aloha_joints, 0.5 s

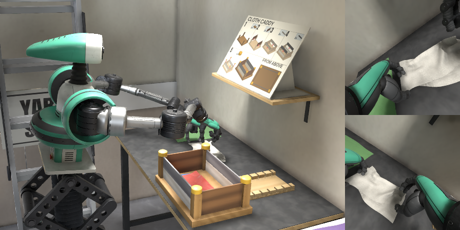R joints 91 19 -92 75 -126 62 -111, 638 8 904, 0 11 -99, 100 -1 0, 40, tips 15 19 125, 24 74 125, 6 74 126, -10 40 66, -21 39 60. L joints 84 41 -93 79 56 -47 54, 648 181 831, 0 -9 -100, -100 0 0, 47, tips 15 -16 125, 24 -78 125, 6 -78 125, -10 -40 66, -22 -39 60. Torso joints 242. Base. Camera -215 -1569 1660, 37 87 -34, 92 -38 2
[1.470, 0.722, -1.630, 1.387, 0.974, -0.816, 0.947, 0.49, 0.015, -0.016, 0.125, 0.024, -0.078, 0.125, 0.006, -0.078, 0.125, -0.010, -0.040, 0.066, -0.022, -0.039, 0.060, 1.588, 0.325, -1.601, 1.315, -2.199, 1.083, -1.939, 0.41, 0.015, 0.019, 0.125, 0.024, 0.074, 0.125, 0.006, 0.074, 0.126, -0.010, 0.040, 0.066, -0.021, 0.039, 0.060, 0.242, 0.000, 0.000, 0.000]

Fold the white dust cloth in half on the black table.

[1.466, 0.708, -1.659, 1.359, 0.971, -0.781, 0.957, 0.49, 0.015, -0.016, 0.125, 0.024, -0.078, 0.125, 0.006, -0.078, 0.125, -0.010, -0.040, 0.065, -0.021, -0.040, 0.060, 1.587, 0.324, -1.602, 1.313, -2.199, 1.082, -1.940, 0.42, 0.015, 0.019, 0.125, 0.024, 0.074, 0.125, 0.006, 0.074, 0.126, -0.010, 0.040, 0.066, -0.021, 0.039, 0.060, 0.243, 0.000, 0.000, 0.000]
